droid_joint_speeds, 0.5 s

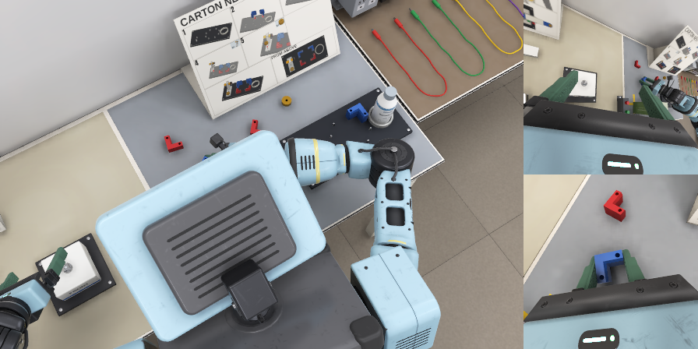R joints 103 34 -86 107 -133 49 37, 577 -25 18, 50 51 -70, 71 -70 0, 41. L joints 32 71 52 143 -85 92 54, 377 360 288, 73 -25 -64, -1 -93 36, 110. Torso joints 320. Base. Camera 2 38 1331, 35 -14 -93, -36 -93 0

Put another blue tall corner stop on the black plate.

[0.07, 0.05, 0.06, 0.08, 0.07, 0.10, 0.02, 0.72, 0.00, 0.00, 0.00, 0.00, 0.00, 0.00, 0.00, 0.00, 0.000, 0.000, 0.000, 0.000]
